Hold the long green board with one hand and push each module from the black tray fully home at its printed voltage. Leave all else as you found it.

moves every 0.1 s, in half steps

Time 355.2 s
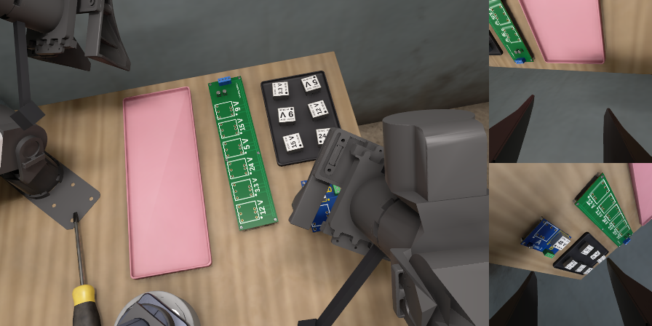C566 R512616287477576561415455525075 L442613341539585536409530528075

R500500500500500500460 L500500500500500500463
R490502501501502508460 L512500501500506502500
R474506505502506518460 L530498502502516504500
R457524509502514536462 L559498505505530507500
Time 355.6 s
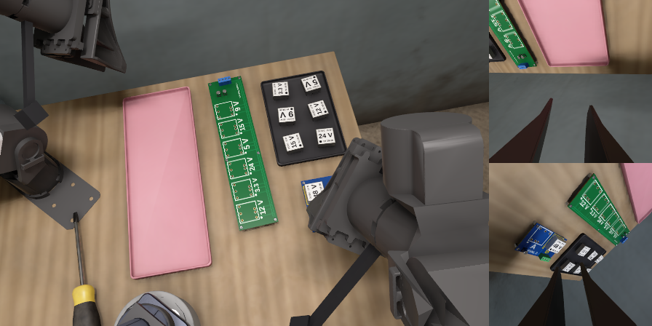C566 R509617288474574562419448527011 L445614341539586532410528534038

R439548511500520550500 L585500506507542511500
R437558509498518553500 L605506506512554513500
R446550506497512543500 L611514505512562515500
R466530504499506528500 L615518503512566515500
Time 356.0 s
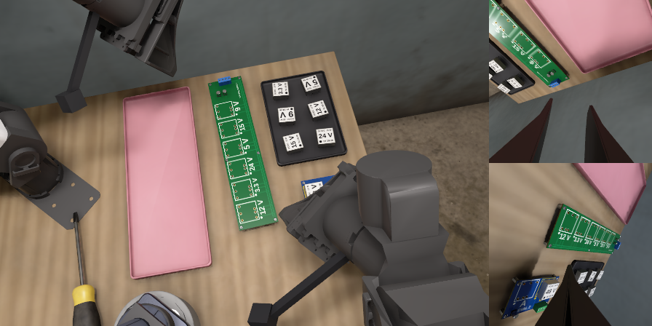C566 R499626290460564566442427536000 L465617341541588522427517566038

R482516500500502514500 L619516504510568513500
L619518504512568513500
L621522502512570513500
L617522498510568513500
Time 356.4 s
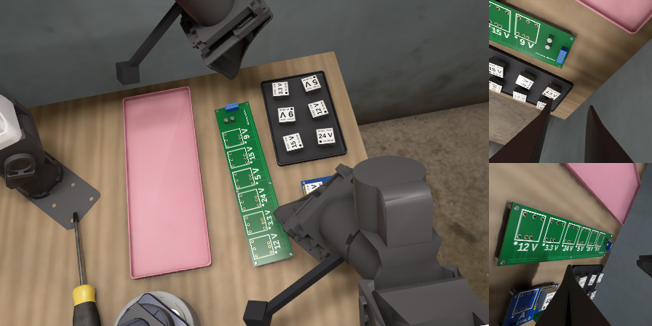C566 R498627290458562567445425536000 L488620342541591510463506593038

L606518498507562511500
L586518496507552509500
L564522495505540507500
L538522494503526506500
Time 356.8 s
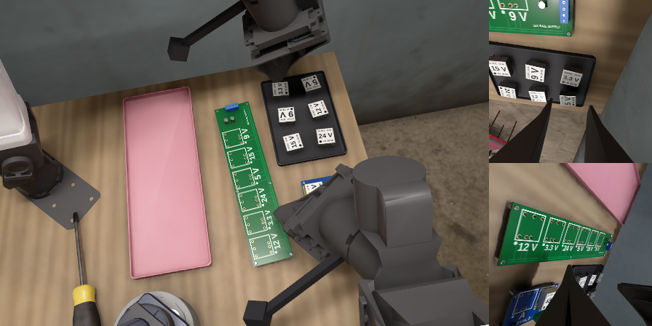C566 R498627290458562567445425536000 L503623342538592502494500600038

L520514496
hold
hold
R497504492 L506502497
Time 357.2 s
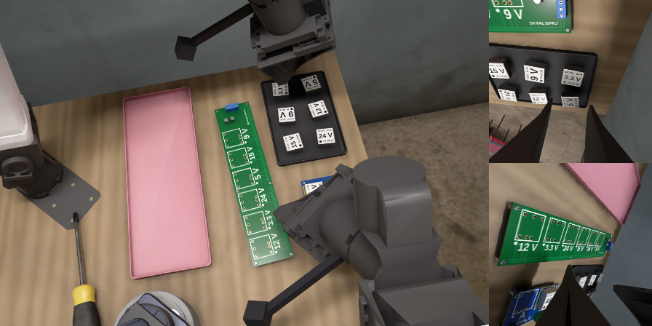C566 R498627290458562567445425536000 L504624342538593502496500600038

R504490485496494502500 L520498500502494498500
R513478474493488505500 L535496504503486494500
R520480461487478510500 L549496506502476486500
R519490457486474516500 L553498508502470482500
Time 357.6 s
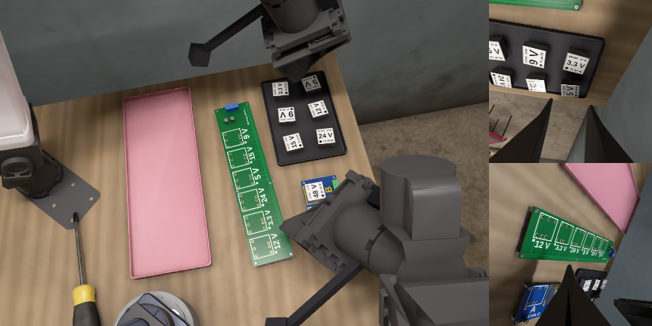C566 R501625284450565557444425536000 L510624343542590507485499599038

R515504460488478518500 L545506507502470484500
R510512469494484517500 L533516504501478490500
R506512481 L516518502499488494500
R503510488497496506500 L504516500
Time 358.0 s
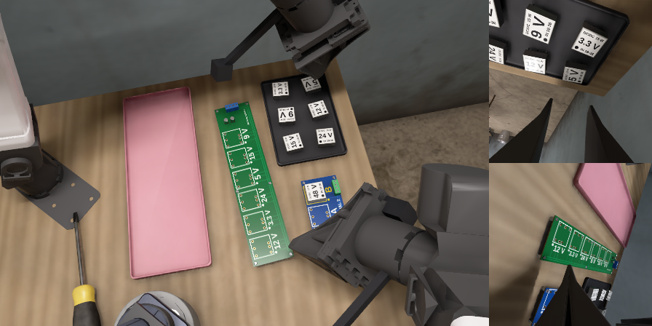C566 R503627280440562550448422533000 L516624344548587514472500596038

hold
hold
R493514495496500504500 L500504498500500500500
R489524493497500508500 L502498498502498498500
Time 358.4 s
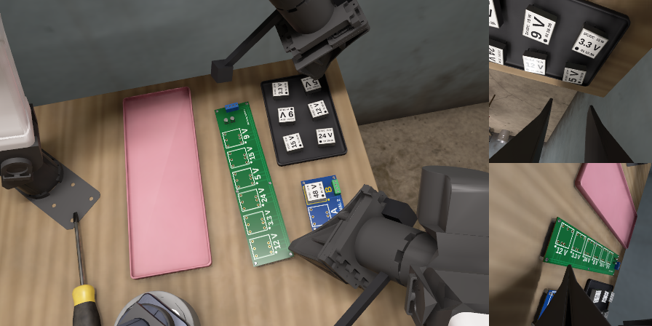C566 R502628279438561549449421535000 L516624344549586514472500596038

R489526493495500509500 L502502498
R489520495497500506500 L500508498502498498500
R492522497 L500512498502498498500
R493528495 L500514498504496496500
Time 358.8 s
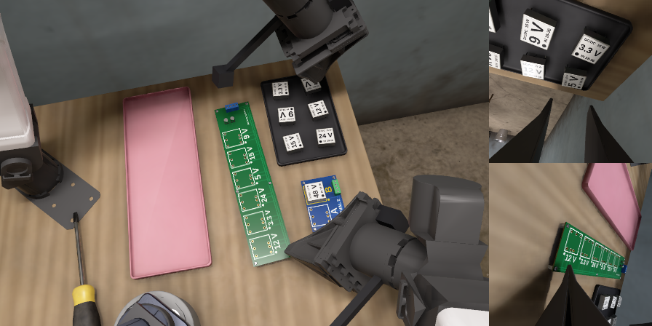C566 R501633279437560549451420536000 L516626343549586515471500596038

R495528495 L500512498
R497526492498500500500 L498510496
R513542476486504487500 L498504496502498498500
R529564458475508475500 L500502498
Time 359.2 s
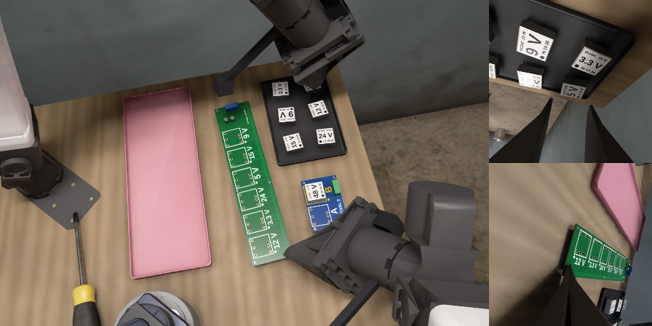C566 R501636279438560550451420535000 L516629343549586516470499595038

R531568454471508473500
R527566455471508475500
hold
R527566455
L500498498
L500514498
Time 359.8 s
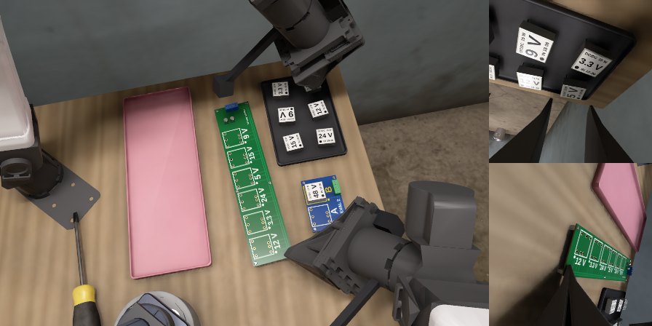C566 R502636279438561549450421536000 L516630343549586516470499595038

L498528496502498500500
L500530498
L502526500
L500526500
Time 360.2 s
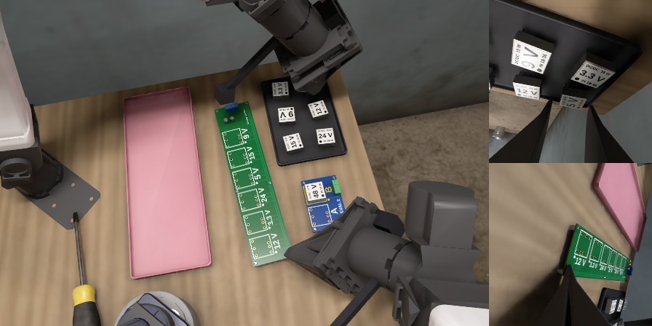C566 R502636279438561549450421536000 L516633343550585518469498595038

L496526498
hold
hold
hold
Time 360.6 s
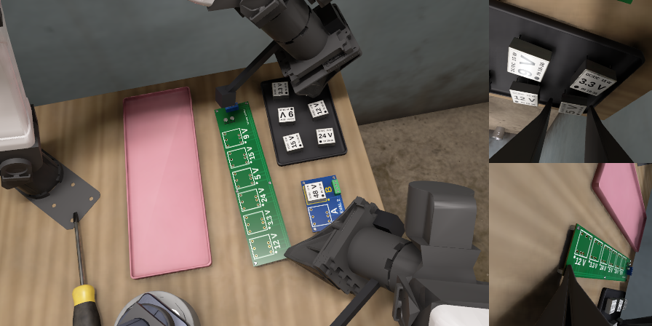C566 R502636279438561549450421536000 L516635343550585517469499595038

L498512498500500502462
hold
hold
hold
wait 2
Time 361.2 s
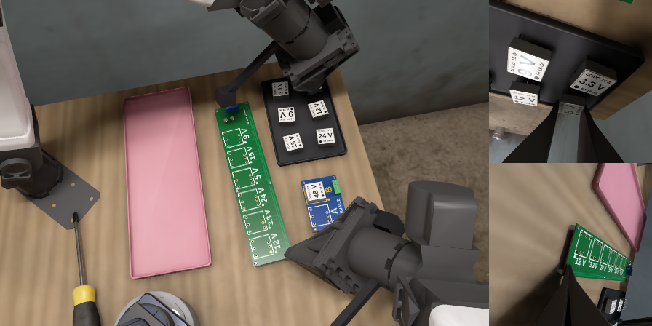C566 R502636279438561549450421536000 L516635343550585517469498595024

L500478500500500500500
L502450498500502500500
L496440486502514502500
L491448477504530502500
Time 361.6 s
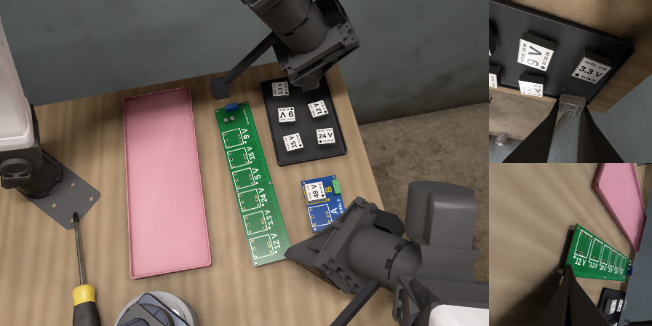C566 R502636279438561549450421536000 L514630341548587515475497597024

L479464458505550507500
L467478443503566512500
L460484432502580514500
L455488429501588512500
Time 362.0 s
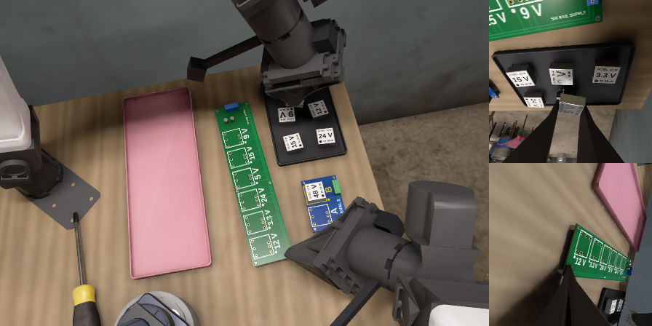C566 R502636279438561549450421536000 L508627331542591495521495598024

L449492423499592510500
L441496422497590506500
L439498425494590503500
L441498430492588499500
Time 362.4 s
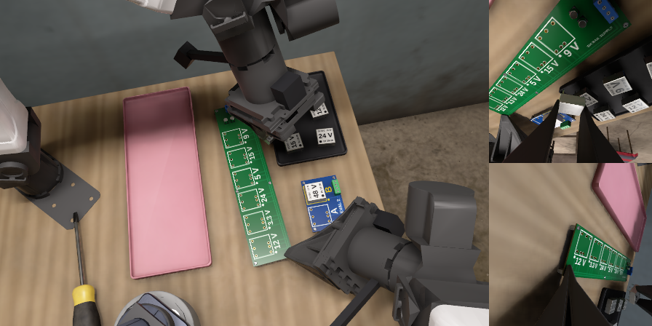C566 R502636279438561549450421536000 L497627316528592471573499568024

L450500433489582495500
L454502437487572493500
L462506448489556493500
L471510463491538495500
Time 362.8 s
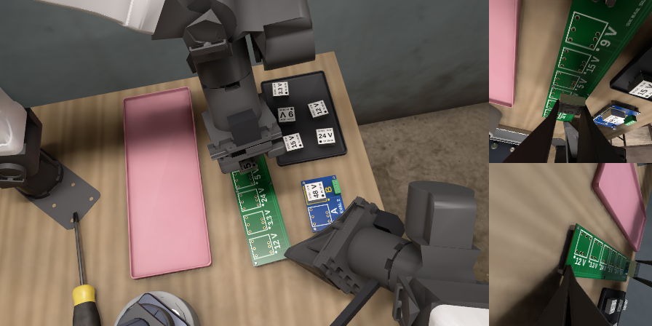C566 R502636279438561549450421536000 L490628306515588456595499530024

L484522480494522497500
L493530491
L499526494498504500500
L500516496
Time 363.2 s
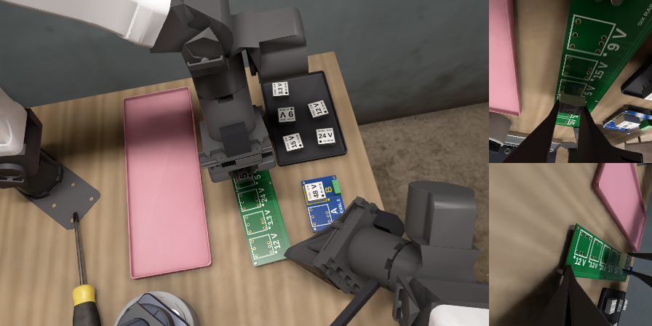C566 R502636279438561549450421536000 L489632305514587454597498524024

hold
hold
L496510500
L496512504496500502500
L496514502
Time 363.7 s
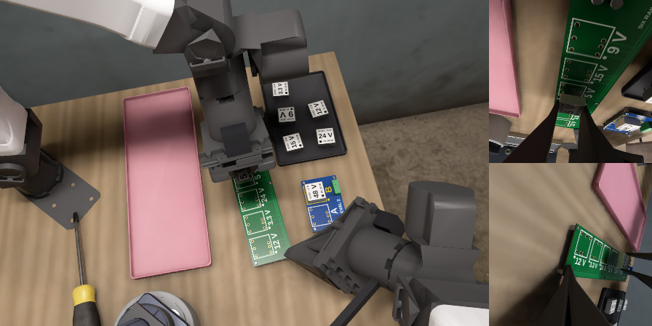C566 R502636279438561549450421536000 L489633305513587453597498524024

L496514500
L498512498
L498510500
hold
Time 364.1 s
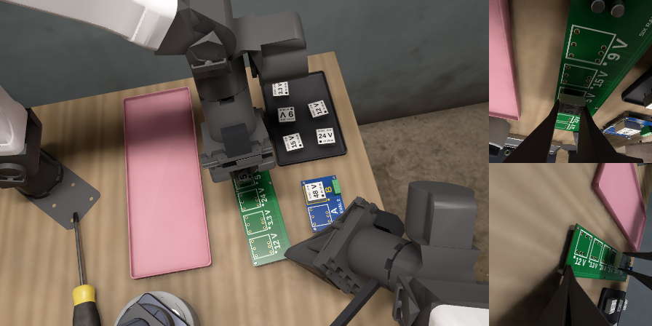C566 R502636279438561549450421536000 L489634306513587453597499524024

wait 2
L500492498498502498500
L500480498
L501482494500502496500
L505488491
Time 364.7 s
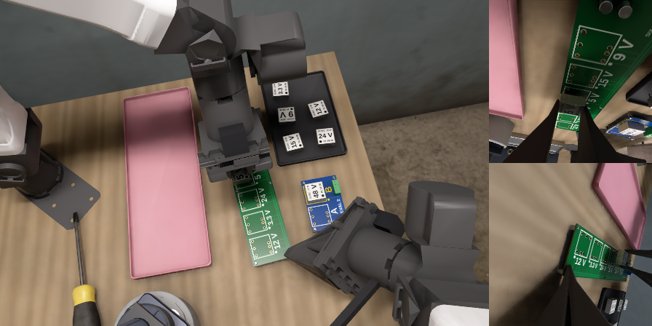C566 R502636279438561549450421536000 L488633305512587452597500523024

L505500495497500494500
L500510496498500500500
L495512495
L496512498
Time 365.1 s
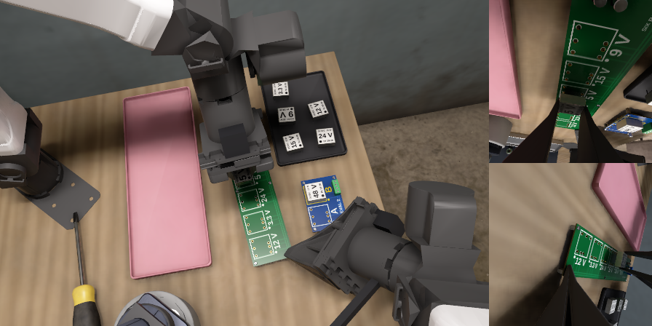C566 R502636279438561549450421536000 L489633305513587452597498523024

hold
hold
L480530502501500512500
L463550508506498519500
L451560510509498525500
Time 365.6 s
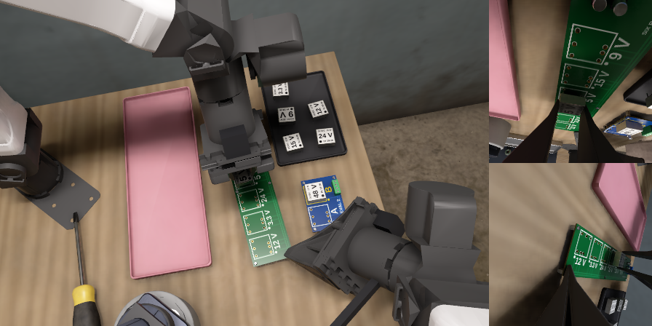C566 R502636279438561549450421536000 L489634305513587453597498524024

L441566513510500531500
L433570516512500533500
L428576519512498537500
L422580519515498539500
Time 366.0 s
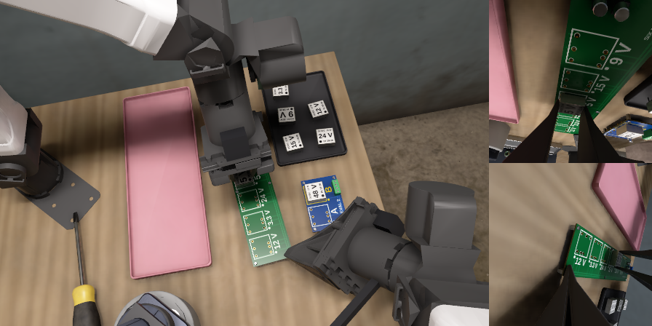C566 R502636279438561549450421536000 L488636305513587453597499524024

L414580522515500543500
L408586525518500546500
L404592525518500548500
L405592527
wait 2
L449546514511500523500
L486510504502500504510
L488510501500498504506
hold
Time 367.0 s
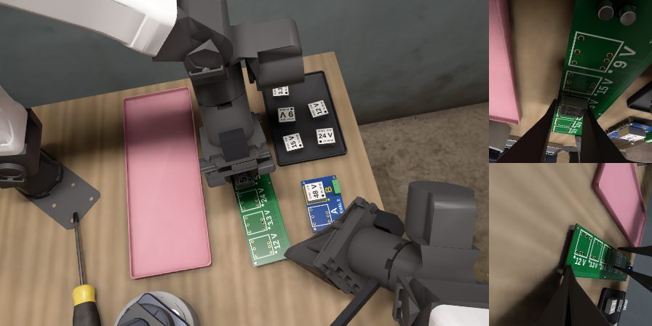C566 R502636279438561549451421536000 L488636304513587452597499524030

L492508503502500504500
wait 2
L492482503502500500500
L497460506504500498500
L509454511504502500500
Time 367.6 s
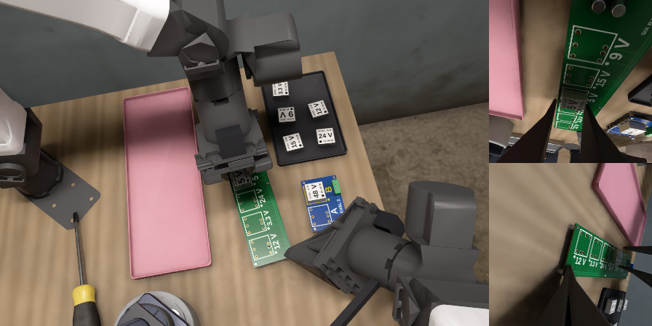C566 R502636279438561549451421536000 L487632305513587452597499524030

L530462517506504501508
L556472528508508501500
L571486538510510503500
L580498545512510503500
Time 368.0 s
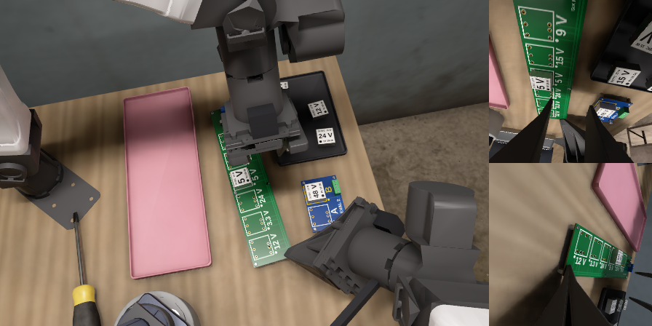C566 R502636279438561549450421536000 L499627310510589456598498519038

L582504547515512504500
L584508546513512505500
L580510543513512505500
L563514535508510503500
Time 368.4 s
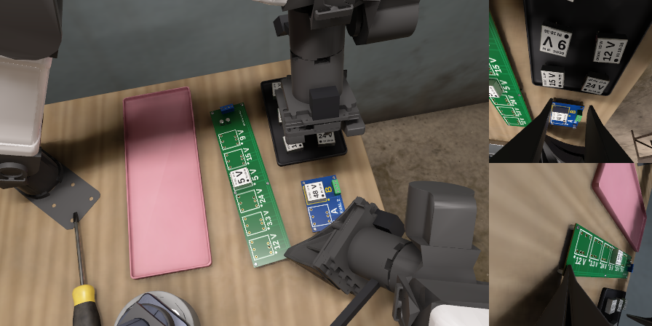C566 R502636279438561549450421536000 L514628318506593463599498511038

L541518523506506503500
L522524516504504504500
L509528509
L503522506
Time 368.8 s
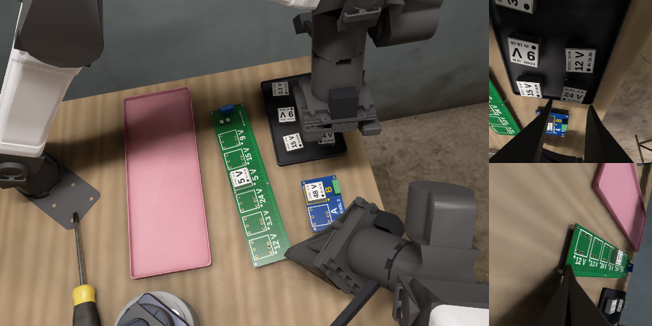C566 R502636279438561549450421536000 L519631320504594465600499508038

hold
hold
L496512504500500502500
hold
hold
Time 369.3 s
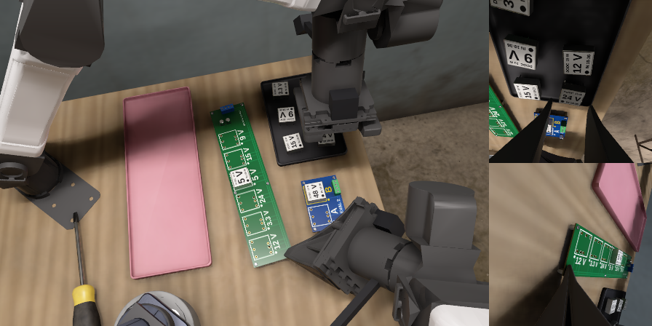C566 R502636279438561549450421536000 L519631320505594465600498509038

L500510500500500498500
L502512498498502496500
L498518498498500498500
L498518496498500502500
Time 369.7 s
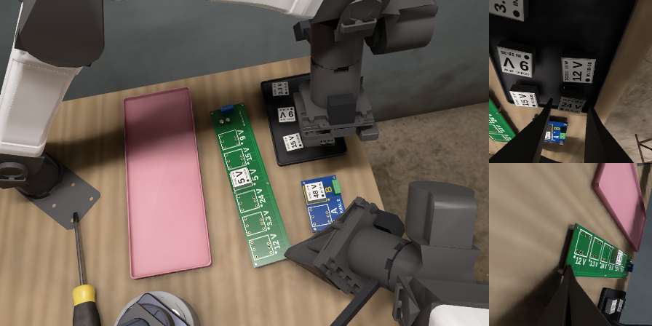C566 R502636279438561549451421536000 L519635319505593464600498508038

L498516498
L500516500
L500514500500500500462
hold
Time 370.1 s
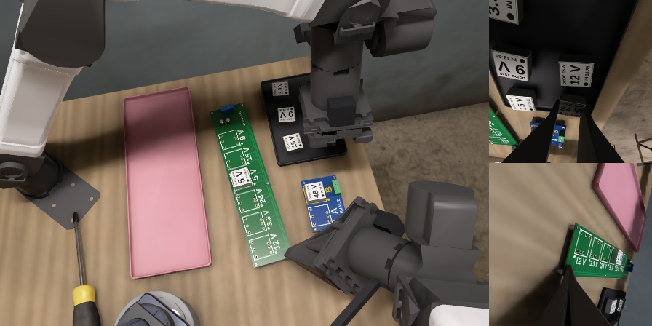C566 R502636279438561549451421536000 L519635319506593464600497508024

hold
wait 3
L496478500500500500500
L498448498500498498500
L495442491504490500500
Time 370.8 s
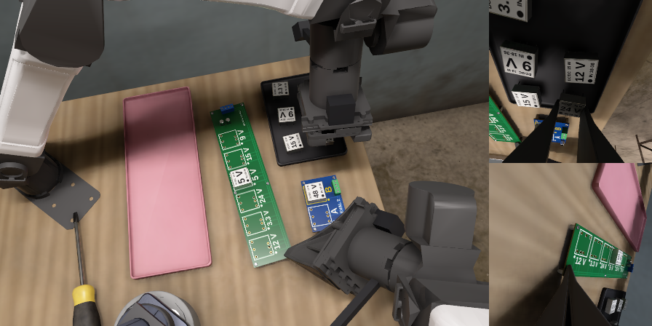C566 R502636279438561549450421536000 L518633319504593464600499508024

L492452487510478499500
L483464478514462502500
L472474471515446504500
L462484466515434504500
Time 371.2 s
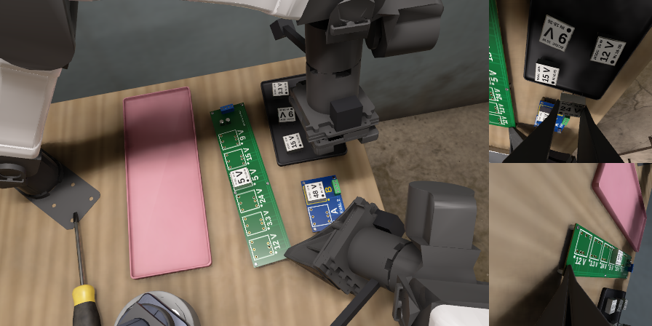C566 R502636279438561549451421536000 L515627316508596473595501532024

L454490465514426502500
L454490465512422501500
L456490467509420495500
L460490466507418491500
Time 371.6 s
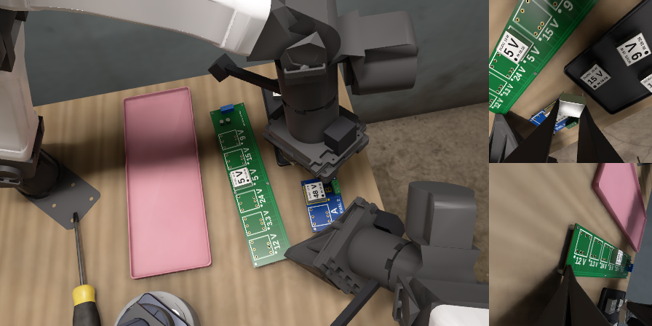C566 R502636279438561549450421536000 L506627309517598487567498574024

L460492464505418487500
L460496464502418482500
L458498465497420478500
L458500465493422477500
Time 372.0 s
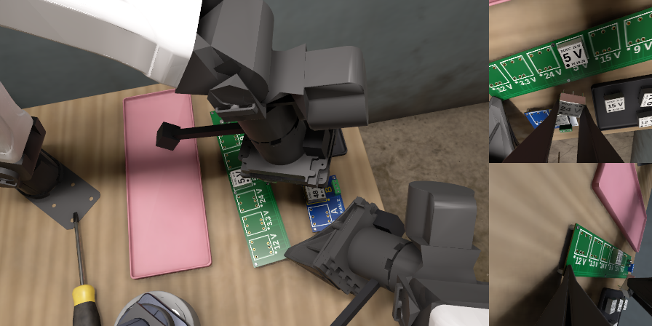C566 R502636279438561549451421536000 L498627302529596502517493598024

L464500468491430477500
L473504477492446481500
L482508484494462485500
L489520493497478492500
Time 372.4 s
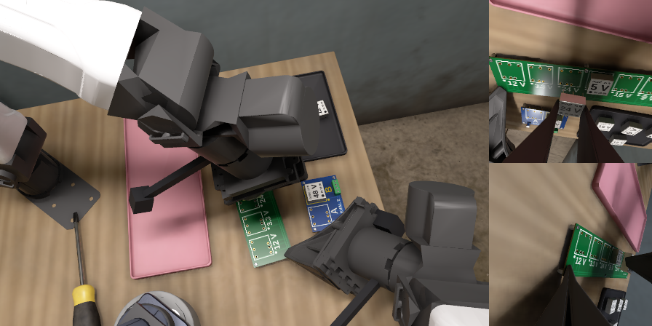C566 R502636279438561549450421536000 L492628297538592510477499597024

L494530499500492498500
L498524500
hold
hold
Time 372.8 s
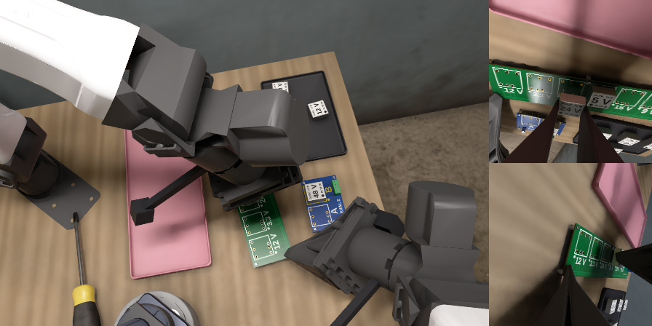C566 R502636279438561549450421536000 L492631297539591511474500597024

L496508502
hold
L498506496500496500500
L497504494500494498500
L496510496500494500500
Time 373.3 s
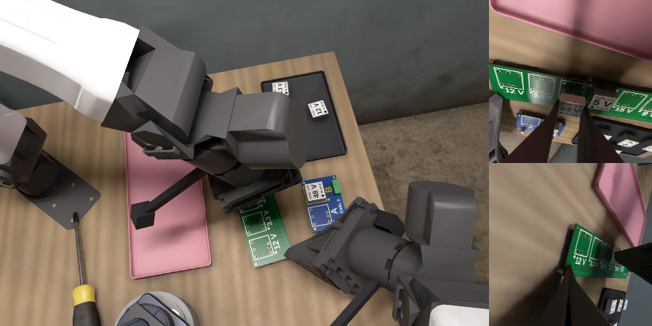C566 R502636279438561549450421536000 L492631296539591511472500596024

L494518501
L498516500
L500512500
L500510502502500502500
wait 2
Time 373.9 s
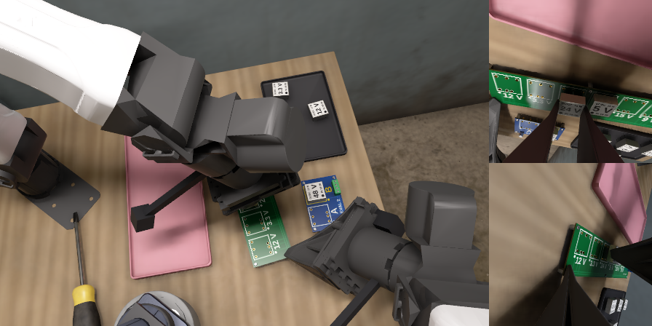C566 R502636279438561549451421536000 L491633296539591511471500596024

hold
L470530505504500514500
L445548509505500526500
L427558511506500536500
L413566514507500541500
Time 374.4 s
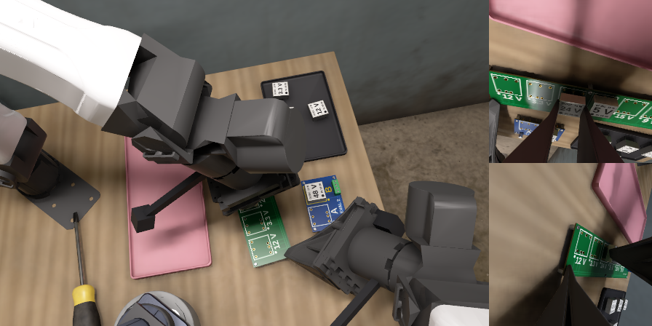C566 R502636279438561549451421536000 L491634296538592511472501596024

L403572515507500545500
L395578518508500549500
L387584519510500553500
L378588520511500557500
